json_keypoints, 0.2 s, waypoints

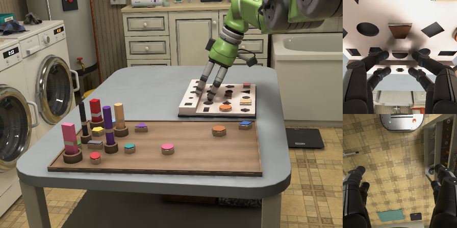R 387 -28 127, 0 0 -100, 0 100 0, 126, tips 18 -74 147, 18 74 147, -18 74 147, -18 -74 147. L 534 531 37, -5 42 -91, -99 -13 0, 42, tips 19 30 146, 18 -28 146, -18 -26 146, -18 25 147. Base. Camera -523 235 401, 87 33 -37, 34 -94 -5
{"right": {"points": [387.6, -28.3, 247.2, 387.4, -101.4, 127.2, 387.4, 44.7, 127.1], "thumb": [18.4, -73.8, 146.7], "index": [18.4, 73.6, 146.7], "middle": [-18.4, 73.6, 146.7], "ring": [-18.4, -73.6, 146.7]}, "left": {"points": [539.9, 480.4, 145.6, 503.1, 526.7, 36.8, 564.6, 534.9, 37.1], "thumb": [18.7, 29.8, 146.5], "index": [18.4, -28.3, 146.3], "middle": [-18.4, -25.6, 146.5], "ring": [-18.4, 25.5, 146.6]}, "base": [0.0, 0.0, 0.000]}

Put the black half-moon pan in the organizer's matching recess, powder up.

{"right": {"points": [387.8, -28.1, 247.1, 387.7, -101.1, 127.1, 387.7, 45.0, 127.1]}, "left": {"points": [540.4, 480.5, 144.9, 507.1, 527.4, 36.1, 561.3, 534.5, 36.4], "thumb": [18.6, 25.8, 145.5], "index": [18.4, -22.1, 144.9], "middle": [-18.4, -20.1, 145.0], "ring": [-18.4, 21.0, 145.1]}, "base": [0.0, 0.1, 0.000]}
